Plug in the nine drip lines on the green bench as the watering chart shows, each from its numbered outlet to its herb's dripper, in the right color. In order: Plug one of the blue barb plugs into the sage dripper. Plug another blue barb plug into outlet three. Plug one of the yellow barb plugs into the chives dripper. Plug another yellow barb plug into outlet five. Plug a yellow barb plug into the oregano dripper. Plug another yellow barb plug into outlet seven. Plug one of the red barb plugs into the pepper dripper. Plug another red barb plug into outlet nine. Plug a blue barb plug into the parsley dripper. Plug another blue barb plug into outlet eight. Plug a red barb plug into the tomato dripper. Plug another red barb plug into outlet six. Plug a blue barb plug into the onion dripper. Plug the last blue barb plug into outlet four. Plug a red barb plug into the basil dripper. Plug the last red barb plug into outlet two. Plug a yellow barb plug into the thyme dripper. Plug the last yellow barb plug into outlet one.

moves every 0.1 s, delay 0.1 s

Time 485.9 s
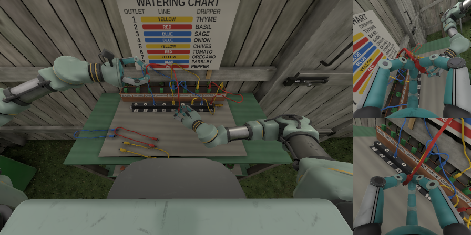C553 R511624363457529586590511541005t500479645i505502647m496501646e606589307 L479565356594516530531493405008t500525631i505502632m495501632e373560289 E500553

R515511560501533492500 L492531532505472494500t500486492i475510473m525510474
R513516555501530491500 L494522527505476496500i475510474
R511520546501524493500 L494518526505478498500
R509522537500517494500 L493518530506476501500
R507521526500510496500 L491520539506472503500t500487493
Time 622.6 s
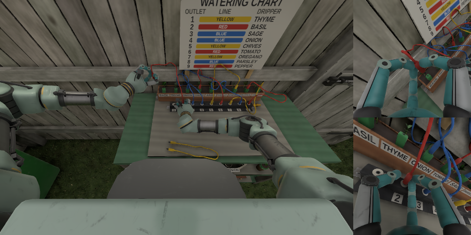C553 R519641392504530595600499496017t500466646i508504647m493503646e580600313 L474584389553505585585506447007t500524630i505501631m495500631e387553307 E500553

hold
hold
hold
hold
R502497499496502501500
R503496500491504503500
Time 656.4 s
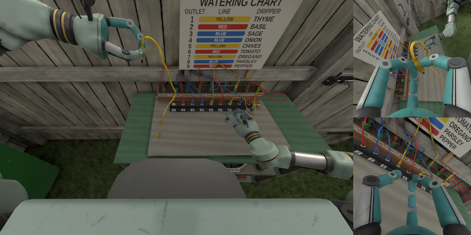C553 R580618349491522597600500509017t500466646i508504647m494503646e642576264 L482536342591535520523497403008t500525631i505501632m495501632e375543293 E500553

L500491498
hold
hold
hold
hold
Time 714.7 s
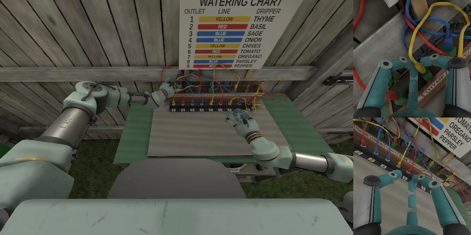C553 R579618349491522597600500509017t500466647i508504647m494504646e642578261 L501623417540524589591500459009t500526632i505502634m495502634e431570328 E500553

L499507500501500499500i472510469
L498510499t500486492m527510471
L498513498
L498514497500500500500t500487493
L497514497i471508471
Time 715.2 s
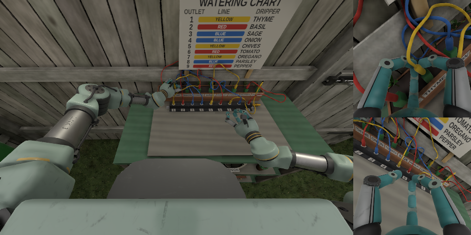C553 R579618349491522597600500509017t500466647i508504647m494504646e642578262 L501624419540522589591500459008t500522630i506507632m497504632e432572328 E500553

Lt500485491m525510473
L494507495i473503474m519514475
L495505495
Lt500493500i488494495m503506496
Lt500486495i479499485m511511486
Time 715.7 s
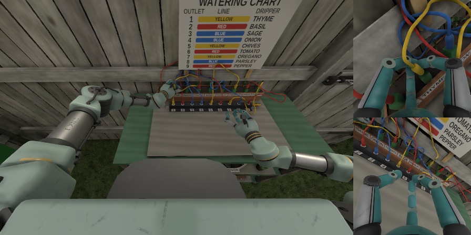C553 R579618349491522597600500509017t500466647i508504647m494504646e642578261 L502626419539522589591500460008t500520630i504510631m505499630e433574327 E500553

L495505494t500492499i488495494m503506495
L495503495t500485492i479501482m513512484
L495502495t500479486i472505470m519517472
L494498496
L494495495
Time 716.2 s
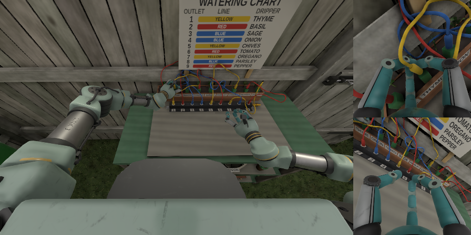C553 R579618349491522597600500509017t500466647i508504647m494504646e642578261 L502626418539523589591500460005t500516632i504507633m504496632e433574327 E500553

hold
L494496496
hold
hold
L494497497
L495497499
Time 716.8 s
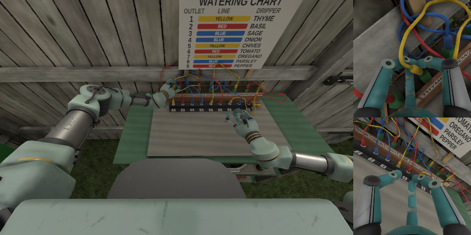C553 R579618349491522597600500509017t500466647i508504647m494504646e642578261 L502626418540523589591500459004t500516632i504507633m505496632e433573327 E500553

L496498500
L496498500
L497498501
L497499502
hold
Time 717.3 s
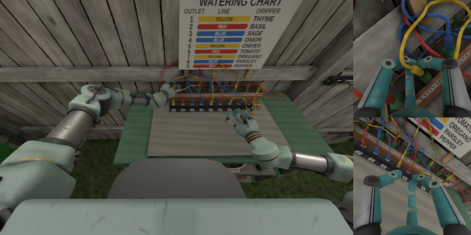C553 R579618349491522597600500509017t500466647i508504647m494504646e642578261 L502625419540523589591500459004t500516632i504507633m505496631e433573328 E500553

hold
hold
hold
hold
hold
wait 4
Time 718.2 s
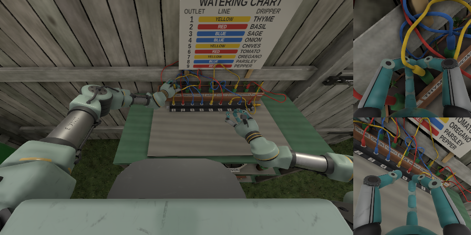C553 R579618349491522597600500509017t500466647i508504647m494504646e642578261 L502625419540523589591500459004t500515632i504507632m505496631e434573328 E500553

hold
hold
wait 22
Lt500509508i495494505m497505505
hold
Lt500509507
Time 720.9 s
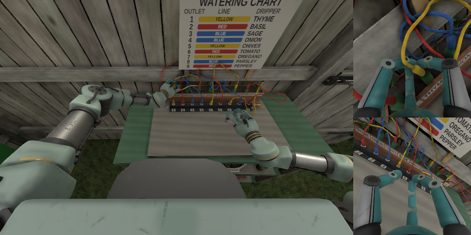C553 R579618349491522597600500509017t500466647i508504647m494504646e642578261 L502625419540523589591500459004t500516632i504507633m504496632e434573328 E500553

Lt500505503i498492505m497504504
Li501492506m497504504
Lt500501501i502492506m497503504
Li503492506m498503503
Lt500501501i503494504
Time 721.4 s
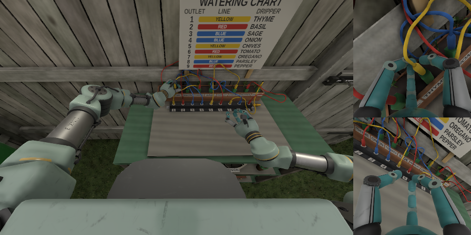C553 R579618349491522597600500509017t500466647i508504647m494504646e642578261 L502626419540523589591500459010t500525640i504502642m495494644e434573328 E500553

Lt500503503i501496503m501502500
Lt500508506i500498501
hold
Lt500505503
hold
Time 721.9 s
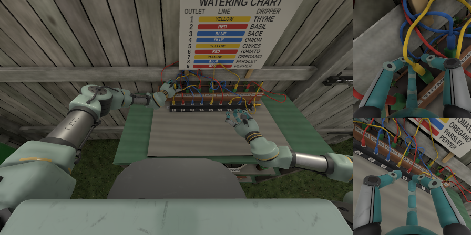C553 R579618349491522597600500509017t500466647i508504647m494504646e642578261 L502625419540523589591500459016t500532646i508497647m493496646e434573328 E500553

hold
L498497497503500499500
L497496495506500497500
L496495493508500496500
L496494492509500496500
L496494492510500496500
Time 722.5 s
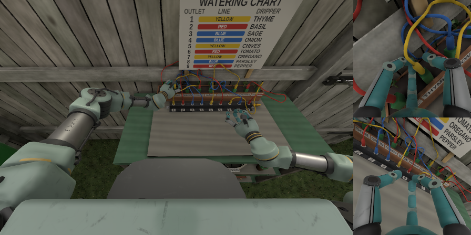C553 R579618349491522597600500509017t500466647i508504647m494504646e642578261 L501625418540517590591500459017t500534647i508496647m493496646e433575327 E500553

L495494492510500495500
L495494492510500495500
L496494492510500495500
L497495493
hold
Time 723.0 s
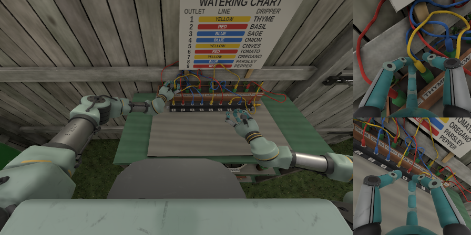C553 R579618349491522597600500509017t500466647i508504647m494504646e642578261 L500623416540504591591499460017t500534647i508496647m493496646e430581324 E500553

hold
hold
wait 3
L499499499t500506496i493503490m506503489
L499500499t500505495i492504486m507504487
Lt500504495i493503487m506503488
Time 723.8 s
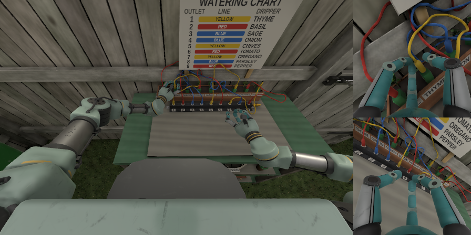C553 R579618349491522597600500509017t500466647i508504647m494504646e642578261 L500622415540501591591499460017t500535646i507497645m494497644e430583324 E500553

Lt500499495
Lt500496494
hold
Lt500498496
Lt500498497
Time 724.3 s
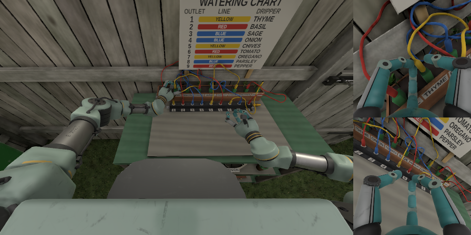C553 R579618349491522597600500509017t500466647i508504647m494504646e642578261 L500623415540501591591499460015t500535637i506500636m495499636e430583323 E500553

L499498499t500497496
Lt500496497
L499498500t500496499
hold
hold
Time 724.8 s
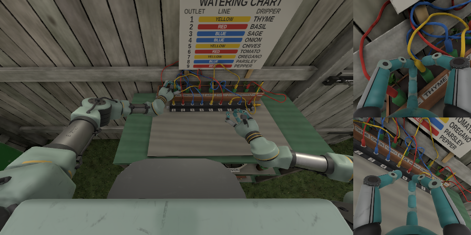C553 R579618349491522597600500509017t500466647i508504647m494504646e642578261 L500623416541501591591499459012t500530632i506500636m495499636e430583323 E500553

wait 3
Lt500502501i491502494m508502495
Lt500495498i483506486m516507487
Lt500499499i494500496m505501497
Lt500499500i494499497
Lt500498499i485504489m513504490
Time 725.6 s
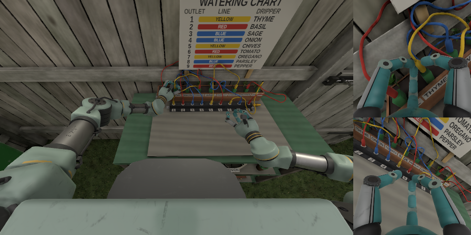C553 R579618349491522597600500509017t500466647i508504647m494504646e642578261 L500622416541501591591499459011t500528632i506501635m495501635e430583324 E500553

Lt500489495i476509477m522509478
Lt500482490i471513466m528513467
Li471511468m528511469
Li472511469
L500499499t500485492
hold
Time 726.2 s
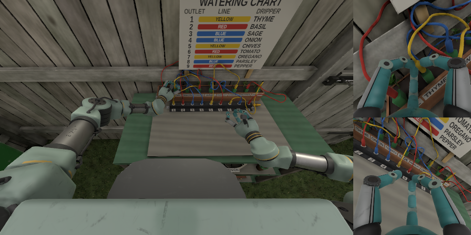C553 R579618349491522597600500509017t500466647i508504647m494504646e642578261 L500622416541501591591499459008t500526631i505503634m495502633e430583324 E500553

hold
L500499500
Le505498502
hold
hold
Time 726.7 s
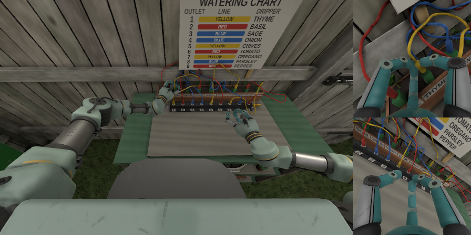C553 R579618349491522597600500509017t500466647i508504647m494504646e642578262 L500622416541501591591499459008t500526632i505503634m496502633e431583324 E500553

hold
hold
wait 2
L500499500499500503500
L500500500498500505500
L500501500498500505500m527511470
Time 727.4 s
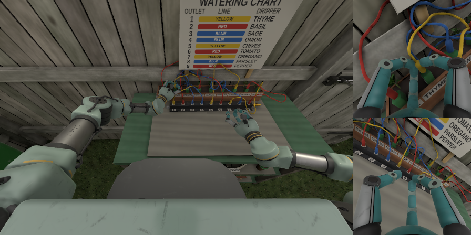C553 R579617349491522597600500509017t500466647i508504647m494504646e642578262 L500622417541502591591500459008t500526632i505503634m496502633e431582324 E500553

L500503499
L499505499
L499507499
L498507499
hold
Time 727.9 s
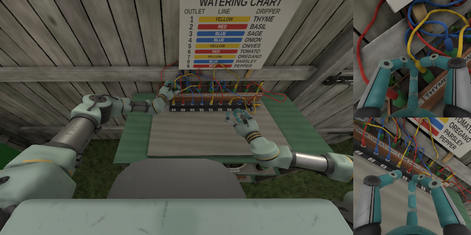C553 R580617350491522597600500509017t500466647i508504647m494504646e642578262 L501623417541504591591503459008t500526632i505503634m496502633e432581325 E500553

hold
L499506500
L499506499
hold
L499505498
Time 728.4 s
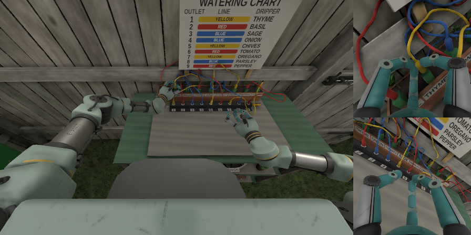C553 R579617350491522597600500509017t500466647i508504647m494504646e642578262 L501623417541504591591503459008t500526632i505503634m496502633e432581325 E500553

hold
hold
L498504499
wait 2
L498507499
L498509499
L499511499
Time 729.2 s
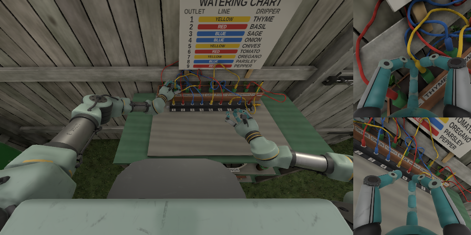C553 R579617350491522597600500509017t500466647i508504647m494504646e642578262 L501623417541504591591503459008t500526632i505503634m496502633e432581325 E500553

L499512499
L499512499
hold
L498510499
L497508498
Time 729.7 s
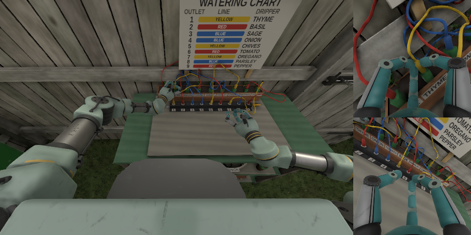C552 R579617350491522597600500509017t500466647i508504647m494504646e642578263 L501624418541504591591502459008t500526632i505503634m496502633e433582325 E500553

hold
L497508497
L498508497
hold
L498507498
L498505498
L498502498
L498500498
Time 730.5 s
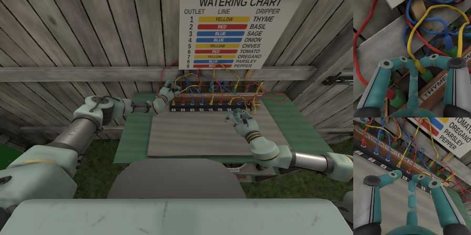C553 R579617350491522597600500509017t500466647i508504647m494504646e642578262 L501624418541504591591502459008t500526632i505503634m496502633e433582325 E500553

L498499498
hold
hold
hold
L498497498
L498495498
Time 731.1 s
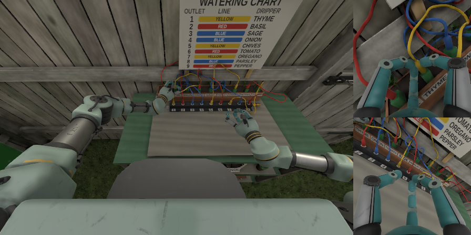C553 R579617349491522597600500509017t500466647i508504647m494504646e642578262 L501624417541505591591503459008t500526632i505503634m496502633e432582325 E500553

hold
hold
L498495499
hold
hold
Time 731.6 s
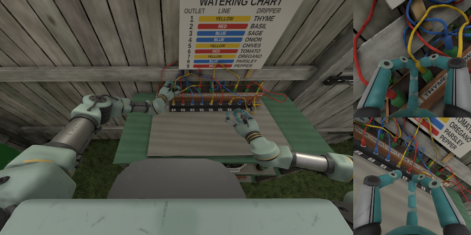C553 R579617349491522597600500509017t500466647i508504647m494504646e642578261 L501624416541505591591503459009t500526632i505503634m496503633e431581324 E500553

hold
hold
L498494499
L498493499
hold
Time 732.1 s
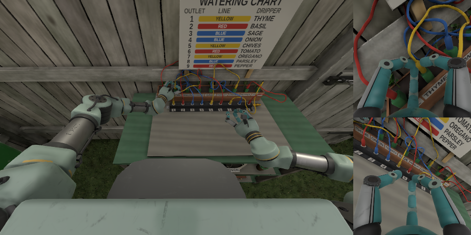C553 R579617349491522597600500509017t500466647i508504647m494504646e642578261 L500624416541505591591503459009t500526632i505503633m495503633e431581324 E500553

hold
hold
hold
hold
hold
L498498499
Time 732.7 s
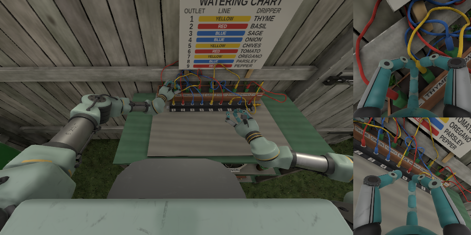C553 R579617349491522597600500509017t500466647i508504647m494504646e642578261 L500623416541505591591503459009t500526632i505503633m495503633e431581324 E500553

L498500498
L499503498
L498505498
L499507498
L499509498
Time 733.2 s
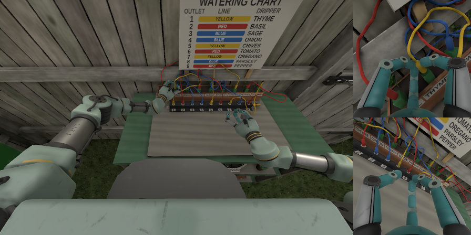C553 R579617349491522597600500509017t500466647i508504647m494504646e642578261 L500623417540504591591503459009t500526632i505503633m495503633e431581325 E500553

hold
hold
L498507498
L498505498
L498503498
L498501498
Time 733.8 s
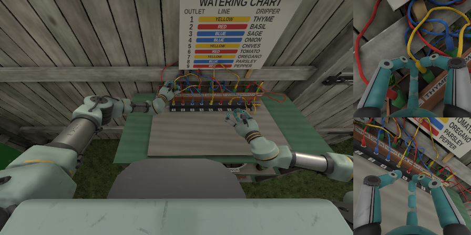C553 R579617350491522597600500509017t500466647i508504647m494504646e642578262 L500623417540504591591503459009t500526632i505503633m496503633e432582325 E500553

hold
hold
L498501498
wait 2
L499497498
L499493498
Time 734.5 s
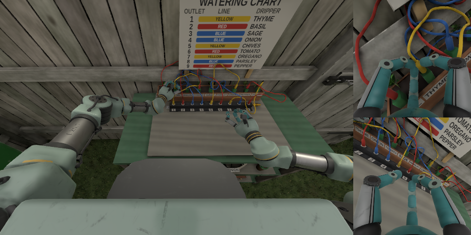C553 R579617349491522597600500509017t500466647i508504647m494504646e642578262 L500623417540505591591503459009t500526632i505503633m495503633e431581325 E500553

L499492498
hold
hold
hold
hold
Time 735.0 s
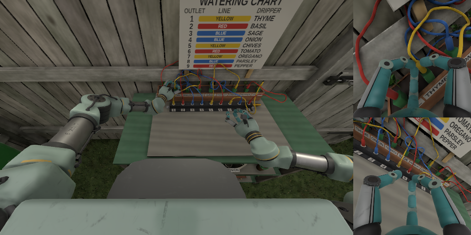C553 R579617349491522597600500509017t500466647i508504647m494504646e642578261 L500623416541505591591503459009t500526632i505503633m495503633e431580324 E500553

hold
hold
hold
L500500499
L499497499
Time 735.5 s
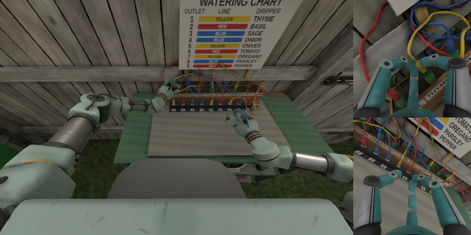C553 R580617349491522597600500509017t500466647i508504647m494504646e642578262 L500621417540504591591503459009t500526632i505503633m495503633e431580325 E500553

L499495499
L499493499
L499493499
L499493499
hold
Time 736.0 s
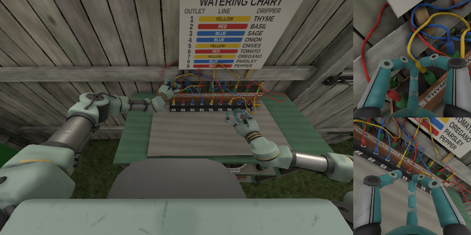C553 R579617349491522597600500509017t500466647i508504647m494504646e642578261 L500620417541505591591503459009t500526632i505503633m495503633e430579325 E500553

hold
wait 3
L499498498
L499498498499500501500
L500498498497500504500
L501499499497501505500
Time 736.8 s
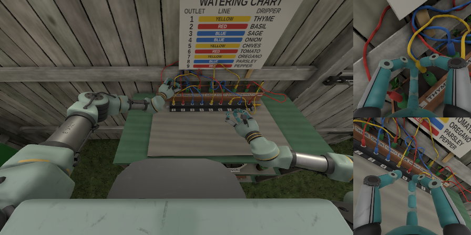C553 R579617349491522597600500509017t500466647i508504647m494504646e642578261 L500619417541505591591503459009t500526632i505503633m495503633e430578325 E500553

L501500499
L500502499
L499503499
L499504498
L499506498
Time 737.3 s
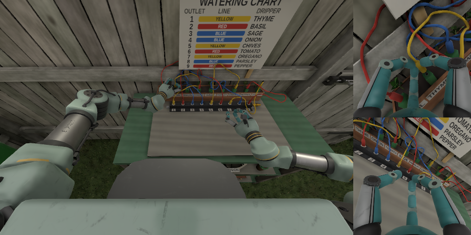C553 R579617349491522597600500509017t500466647i508504647m494504646e642578261 L501620417541509591591506458009t500526632i505503633m495503633e430576326 E500553

L499505498
hold
hold
hold
L499501499
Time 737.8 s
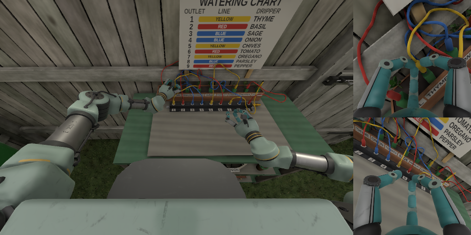C553 R579617349491522597600500509017t500466647i508504647m494504646e642578262 L501621417541509591591506458009t500526632i505503633m495503633e430578326 E500553

L499500499
L499501499
L499502498
L499503498
hold
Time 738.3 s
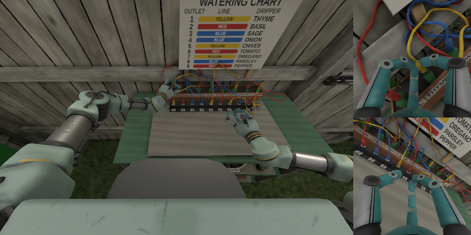C553 R579617349491522597600500509017t500466647i508504647m494504646e642578262 L501621417541509591591506458009t500526632i505503633m495503633e430578326 E500553

L499504498
hold
L499504499
L499504499
L500504499
L500504498
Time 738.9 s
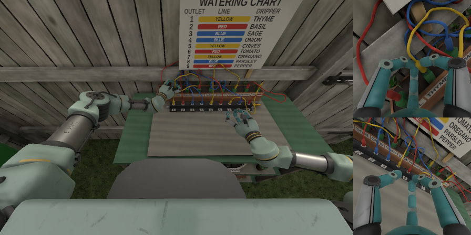C553 R579617349491522597600500509017t500466647i508504647m494504646e642578262 L501622417541509591591506458009t500526632i505503633m496503633e431578326 E500553

hold
L499503498
hold
hold
L499505498
